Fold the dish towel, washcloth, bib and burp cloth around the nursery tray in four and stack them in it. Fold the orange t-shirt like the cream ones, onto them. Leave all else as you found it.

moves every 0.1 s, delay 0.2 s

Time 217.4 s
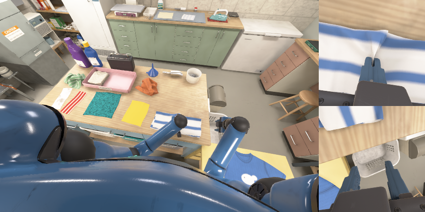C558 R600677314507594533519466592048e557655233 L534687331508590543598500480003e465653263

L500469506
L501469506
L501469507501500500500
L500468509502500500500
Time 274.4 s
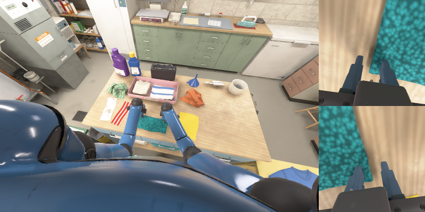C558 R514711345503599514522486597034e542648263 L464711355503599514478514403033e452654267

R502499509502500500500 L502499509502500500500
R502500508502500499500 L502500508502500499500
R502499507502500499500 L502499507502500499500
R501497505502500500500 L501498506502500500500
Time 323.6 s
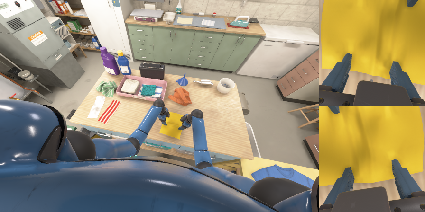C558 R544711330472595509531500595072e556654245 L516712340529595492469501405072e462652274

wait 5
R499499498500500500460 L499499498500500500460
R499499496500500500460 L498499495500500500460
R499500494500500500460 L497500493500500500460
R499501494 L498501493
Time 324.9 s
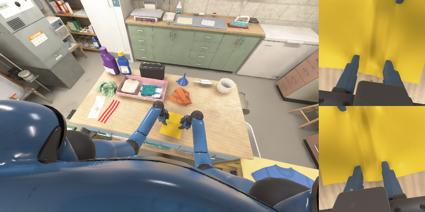C558 R543712328472595509531500595028e556654243 L515712337529595492469501405032e460652272

R500502500 L500502501
R500503500 L500502500
R500503500 L500502499
R500502500 L500502499
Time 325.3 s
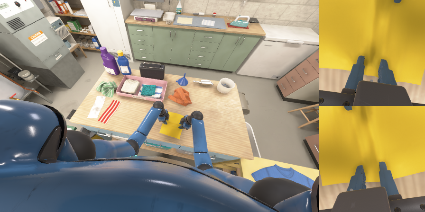C558 R543713328472595509531500595028e556654243 L515713337529595492469501405028e460652272

hold
hold
R500501500500500500490 L500502500499500500490
R500501500500500500490 L500502500499500500490
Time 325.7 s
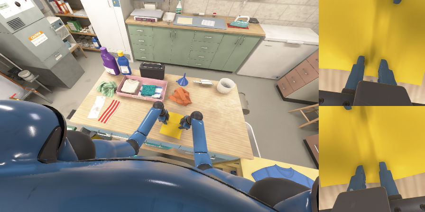C558 R543713328472595509531500595028e556654243 L515713338529595492469501405028e460652272

R500500500500500500490 L500502499500500500490
hold
hold
hold
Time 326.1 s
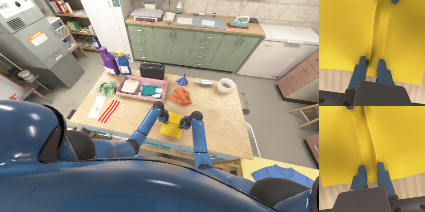C558 R543713328472595509531500595018e556654243 L515713338529595491469501405018e460652272

R500501500500500500493 L500502500500500500493
hold
hold
R500501500500500500504 L500502500500500500504
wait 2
R500501500499500500494 L500502500500500500494
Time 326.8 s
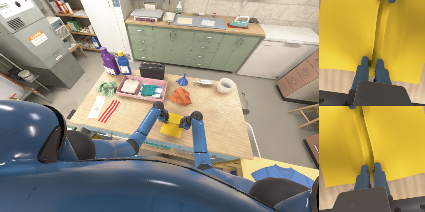C558 R543713328472595510531500595012e556654243 L515713338529595492469501405012e461652272

R500500500499500500494 L500502500500500500494
R500500501500500500494 L499502500500500500494
hold
R500501500500500500495 L500502500500500501495
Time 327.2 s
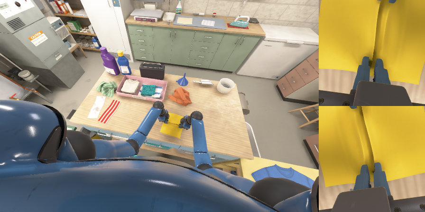C558 R543713328472596509531500595003e556654243 L515713338529595492469501405012e460652272

L500502499
hold
hold
hold
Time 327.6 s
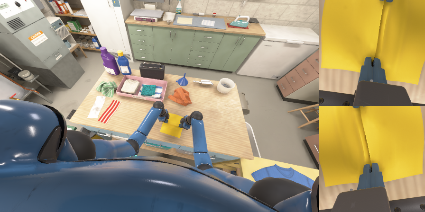C558 R543713328472596509531500595002e556654243 L515713338528596492469501405003e461652272

hold
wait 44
R500496500 L500497499
R500492500 L500493499
R500489500 L500489500500499499495
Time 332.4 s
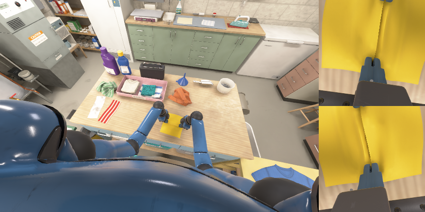C558 R543713328472595509531500595002e556654243 L515713337528596492469501405003e460652272

R500488500501499500500 L499487500
R500487499 L499487499
R500486499 L500486499501500500500
R500486499 L500485499
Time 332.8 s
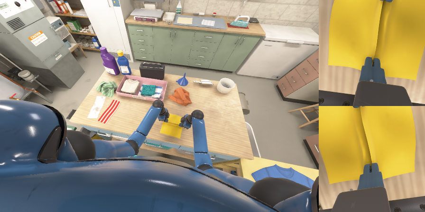C558 R543707328472595510530499595002e556654242 L515707337529595492470501405002e460653271

R500485499501500500500 L500485499
R500485499 L500485499501500500500
R500484498501499499500 L499484498502499500500
R499482498502499499500 L499482497502499499500
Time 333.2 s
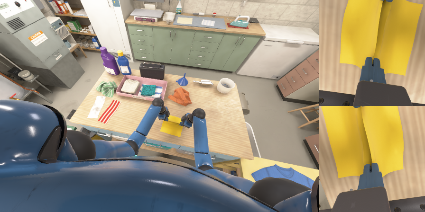C558 R543701327472595511530498595002e556654242 L515701337529595494470503405002e460653271

R499481496503499499500 L499481495503499499500
R499480493504499499500 L498480492504499499500
R498479491504499499500 L498480490504499499500
R497480490504499499500 L497481488504499499500
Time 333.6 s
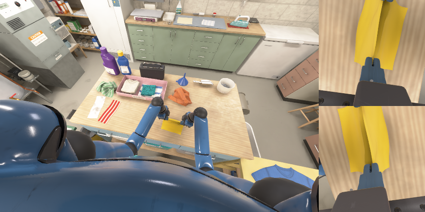C558 R543691325473595516528492596002e556655239 L514691334531595500472509404002e458654267

R497483489504499499500 L497483487504499499500
R497488488504499499500 L497488487503499499500
R497492488504499499500 L497494486503499499500
R497496486503499499500 L497497485503499499500
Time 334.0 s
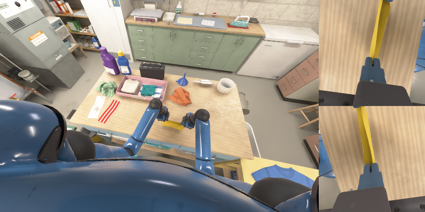C558 R542684320475594521527486595002e556655233 L513685329532595506474515405002e455655261

R497499485503499499500 L496499484503499499500
R496500483503499499500 L495500482503499499500
R495500481502499500500 L495500480503499500500
R495500479502499500500 L496500479503499500500
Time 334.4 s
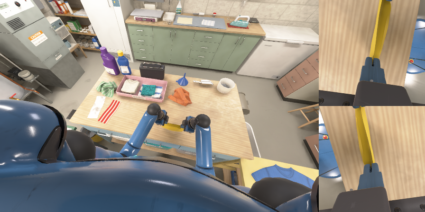C558 R540684314476594525525482595002e555655224 L511684322533594510476519405002e450655253

R496501478503499499500 L495500478502500499500
R495501478503499499500 L495501477502500499500
R495500478502499499500 L495501478503499499500
R495500478502499499500 L495501478503499499500
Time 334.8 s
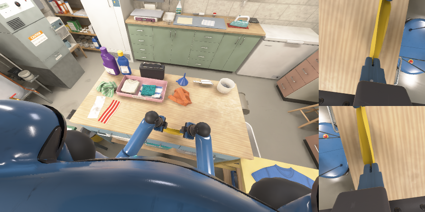C558 R538684303476593528524477595002e556653212 L509685311534593515477523406002e443654244

R495501479503499499500 L495501478502499499500
R495501480503499500500 L495500479502499499500
R495501480502499500500 L495501481502499499500
R496502480 L496502481
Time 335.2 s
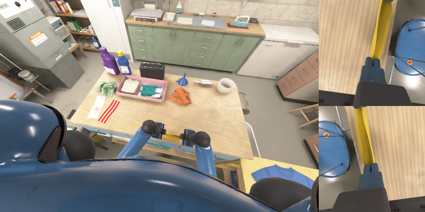C558 R536684295477592531522474594002e559650200 L507685303535592518479527406002e434652235

R496504480499499500500 L496504480499500500500
R495507480497500501500 L495507480498500501500
R496510481497500501500 L495509480497500501500
R497511485498500500500 L496510484497500500500
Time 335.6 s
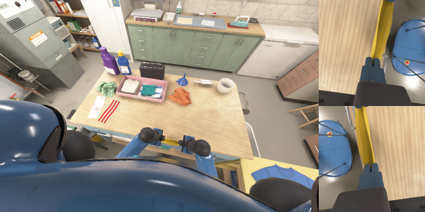C558 R534686286476592530522475594002e563646191 L505687294534592518479526406002e426649232

R497511489498500500500 L497512488497500500500
R498511494498500501500 L499512493
R500511498498500501500 L500512498498500501500
R500512500498500500500 L500512500498500501500
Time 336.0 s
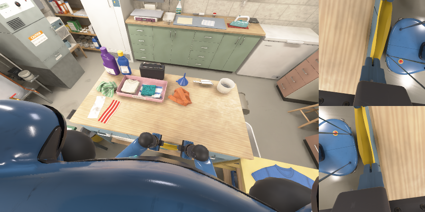C558 R533692281475593527522479595002e566644188 L504692288534593514479522405002e422648230

R500513500498500500500 L500513500498500500500
R500513500498500500500 L500513500498500500500
R500512500 L499513500
R500512500499500501500 L500512500499500501500
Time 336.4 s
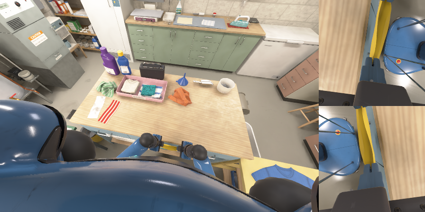C558 R533697281475594524522481596002e565645189 L504698288533594511479519404002e423648230

R500511501499500501500 L500511500
R501506501499500500500 L500506500499500500500
hold
R500500499
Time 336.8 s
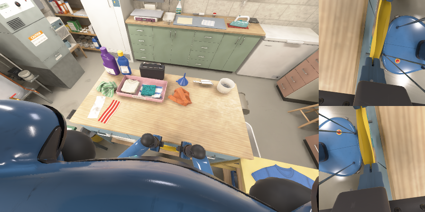C558 R533701281475594523522483596002e564645189 L504702288533594510479517404002e424648230

L500500500
hold
hold
hold
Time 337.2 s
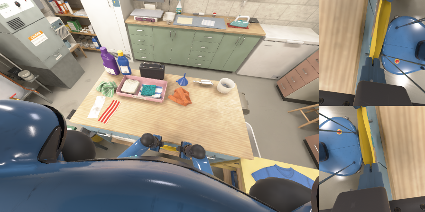C558 R533702281475594522522483596002e564645189 L504702288533594510479517404002e424648230

hold
hold
hold
hold
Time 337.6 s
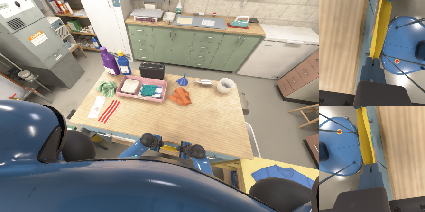C558 R533702281475594522522483596002e564645189 L504702288533594510479517404002e424648230

hold
hold
R501500506 L501499506
R503499511499500500500 L502499511
R503499514 L503500514499500501500
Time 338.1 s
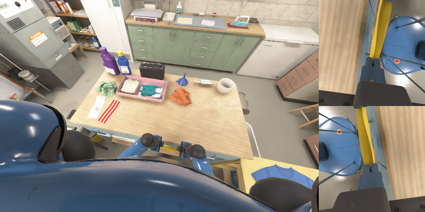C558 R533702282475594523522483596002e563646190 L504702289533594510479518404002e425649230

R503499517499500500500 L504500516498500501500
R504500518 L504499518
R505500519498500500500 L504499519499500500500
R505499520 L504499520499500500500
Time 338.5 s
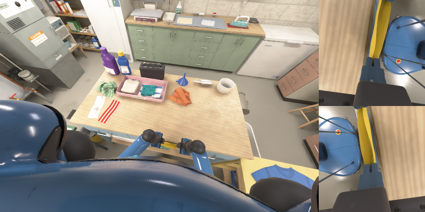C558 R534701288474594521522484596002e560649197 L505702295532594508478516404002e432651233

R505499520499500500500 L505500521499500501500
R505500521498500501500 L505500522498500501500
R505500523497500501500 L505500523497500501500
R505501523496500501500 L505501523496500501500
